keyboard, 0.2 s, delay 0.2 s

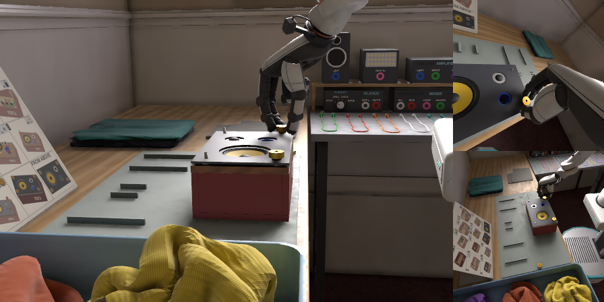R 116 210 1143, 0 100 0, -58 0 81, 27, tips 21 42 176, 33 90 178, 9 91 178, -14 57 94, -31 55 84. Base. Camera 347, 0 23 97, 100 2 0

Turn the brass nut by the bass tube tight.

> e1 x9 thumb 0 2 0 index 0 -2 0 middle 0 -2 0
